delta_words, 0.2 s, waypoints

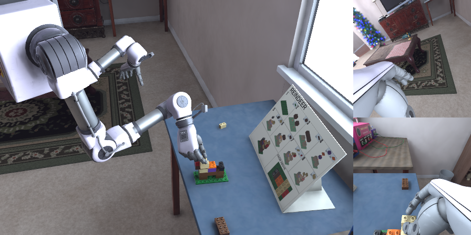R 85 801 840, 48 88 1, -19 12 -97, 6, tips 15 31 124, 22 60 125, 5 45 63, -12 43 56, -28 41 50. L -228 799 1434, 10 99 8, 65 0 -76, 96, tips 15 12 123, 26 -105 124, 5 -106 125, -16 -106 122, -40 -102 103. Base. Camera 1664, -1 59 81, 100 2 0

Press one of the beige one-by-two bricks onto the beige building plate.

R right 10 up 19 away 10 cw 2 open 12t500490500i501511500m500500506r500497505l501498505 L right 0 B500500500
